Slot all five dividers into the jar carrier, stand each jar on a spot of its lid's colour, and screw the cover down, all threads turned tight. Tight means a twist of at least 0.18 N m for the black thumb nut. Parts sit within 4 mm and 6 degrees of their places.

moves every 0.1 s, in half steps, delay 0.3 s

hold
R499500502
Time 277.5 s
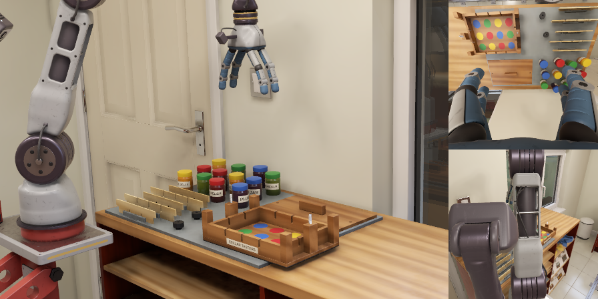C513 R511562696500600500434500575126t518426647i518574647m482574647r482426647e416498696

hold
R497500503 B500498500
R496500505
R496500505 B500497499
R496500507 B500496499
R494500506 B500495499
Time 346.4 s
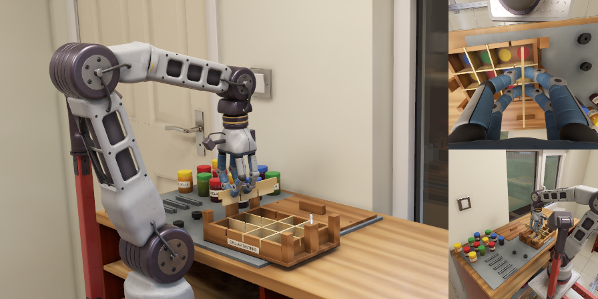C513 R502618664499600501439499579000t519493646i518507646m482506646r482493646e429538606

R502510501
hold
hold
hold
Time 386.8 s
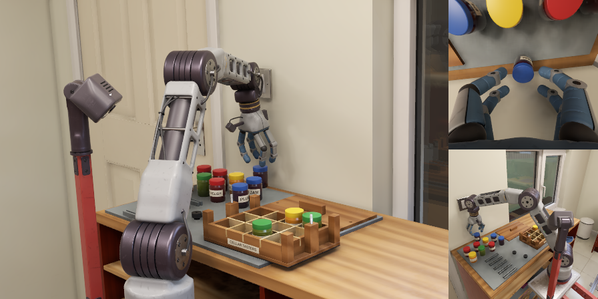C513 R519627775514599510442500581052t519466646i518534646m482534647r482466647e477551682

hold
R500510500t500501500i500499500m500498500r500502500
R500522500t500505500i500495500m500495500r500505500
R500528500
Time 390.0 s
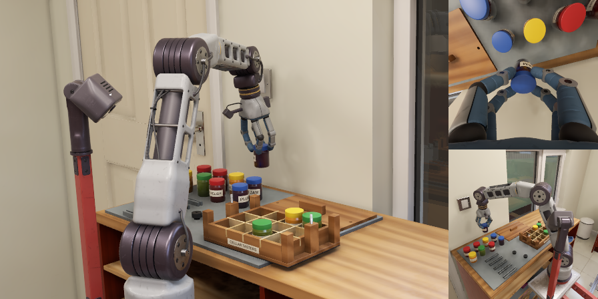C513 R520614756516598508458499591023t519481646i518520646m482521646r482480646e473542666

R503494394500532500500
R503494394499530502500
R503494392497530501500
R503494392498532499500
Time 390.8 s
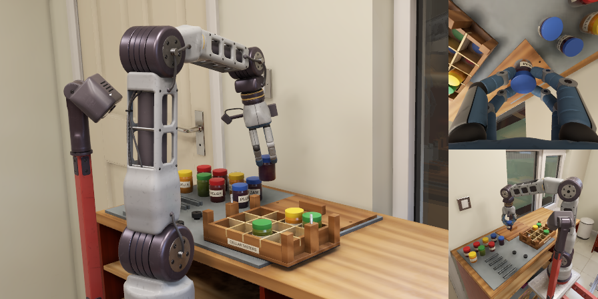C513 R521611712517599501500499600023t519481646i518520646m482521646r482480646e460533633

R503494392498532499500
R505494392498530499500
R505494394498530499500
R503496394499532502500
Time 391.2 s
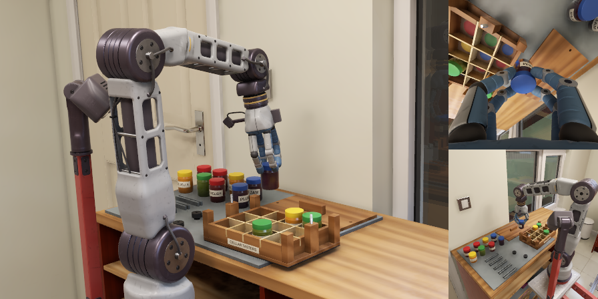C513 R522610686516599496526499597023t519481646i518520646m482521646r482480646e451533620

R503494392499532502500
R503494392498532499500
R505494394498530499500
R505498401498528499500
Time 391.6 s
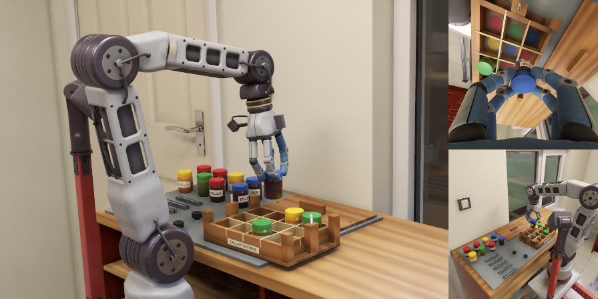C513 R522609663514599493548499588023t519481646i518520646m482521646r482480646e438535613

R506502411498526499500
R502510427498520499500
R503518446497516501500
R504518468
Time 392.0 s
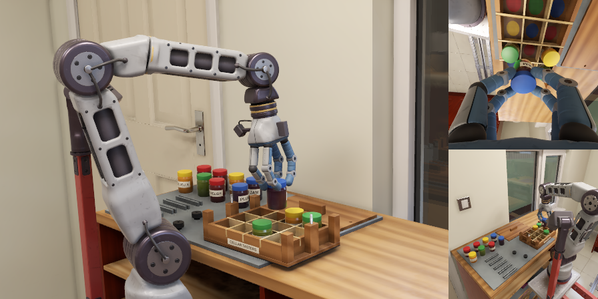C513 R523609641512599491565499576023t519481646i518520646m482521646r482480646e427537615

R502518486498504499500
hold
R500502500
hold
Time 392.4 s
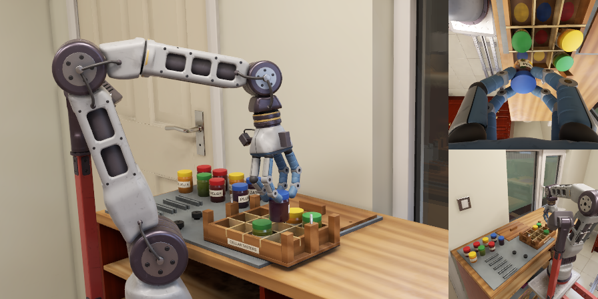C513 R523612631511599489572500569023t519481646i518520646m482521646r482480646e424537620

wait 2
R500518500
R501536498
R501552498
R500558500
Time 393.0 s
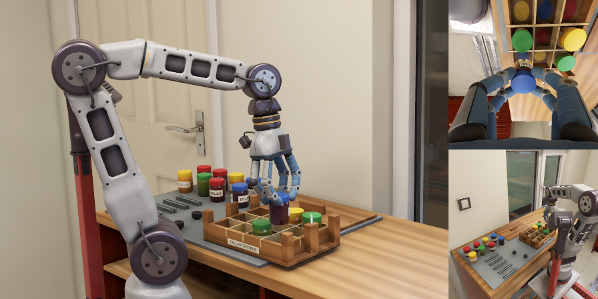C513 R523613631511599489573500569023t519481646i518520646m482521646r482480646e424537620

R500556500
R500548500i501480492r501518493
R500536500
R499522502
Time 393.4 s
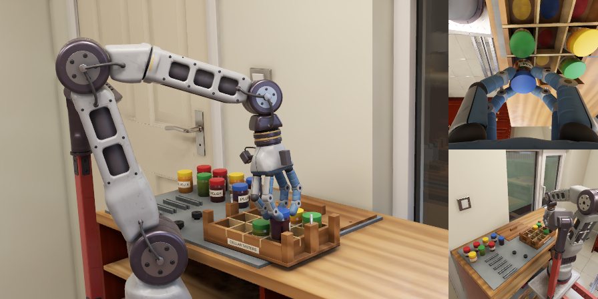C513 R523624630511599488573500569023t519481646i518520646m482521646r482480646e426537621

R499510502
hold
hold
Rt500507498i500490497m500490497r500510497
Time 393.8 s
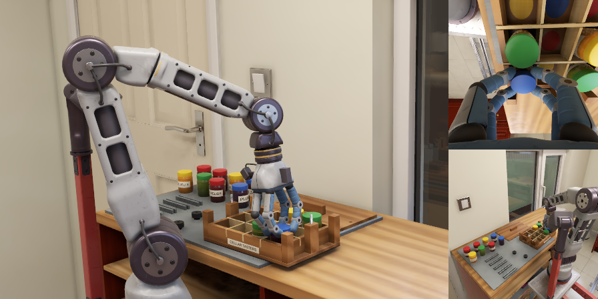C513 R523632630511599488573500568023t519481646i518520646m482520646r482480646e429536621

R500502500t500501500i500499500m500499500r500501500
Rt500499500i500501500m500501500r500499500
hold
R500502500t500499500i500501500m500501500
R500500500i500501500r500499500
Rt500495500i500505500m500505500r500496500
R500494500t499490500i500511500m500510500r500490500
R498474506t499486500i500512500m500512500r500487500
R495450515t499492500i500508500m500507500r500492500
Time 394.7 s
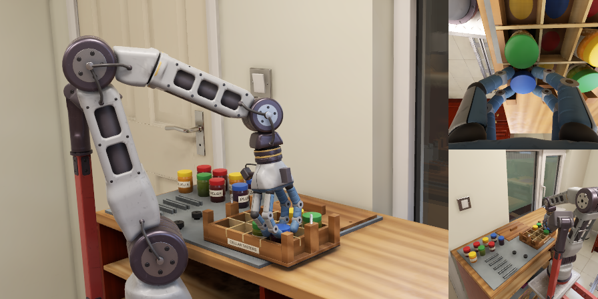C513 R523632630511599488573500569028t519478646i518522646m482523646r482477646e429536621

R493440542501500503500t500497500
R489440568
R486458590503500503500
R482476601
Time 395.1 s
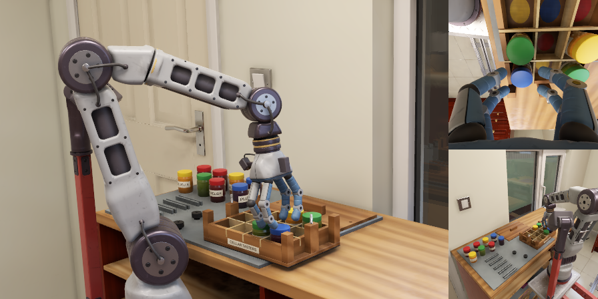C513 R523624633511599489573500568052t518466646i518533646m482533646r482466646e427537620

R483494606503500503500
R480502607505500504500
R482506608505500504500
R482506608505500504500
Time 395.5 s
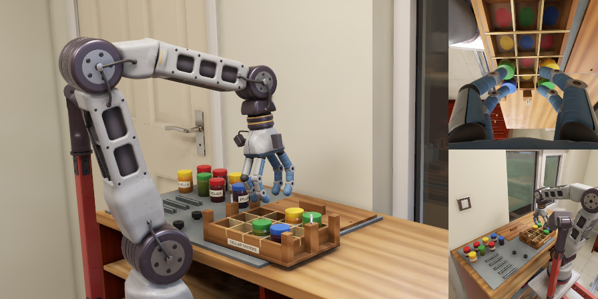C513 R519616652510599490573500568052t518466646i518534646m482533646r482466646e431536613

R482506608505500504500
R482506608505500504500
R482506608505500504500
R482506608505498504500
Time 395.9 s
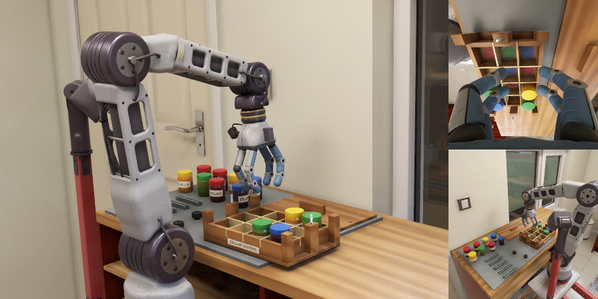C513 R516617672508599491573500568052t518466646i518534646m482533646r482466646e443534614

R482506608505500504500
R482506608505500504500
R482506608
R482506608503500503500
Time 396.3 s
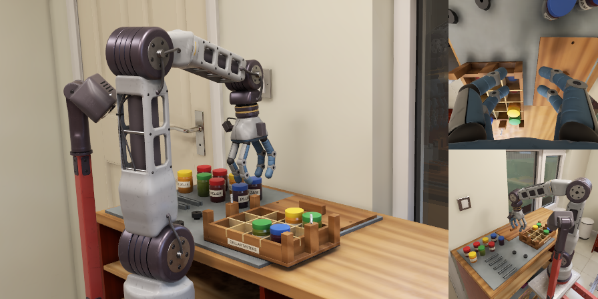C513 R512618698505600494573500569052t518466646i518534646m482533646r482466646e455532624

R482506608505500504500
R483506606505500504500
R483506606505500504500
R483510606
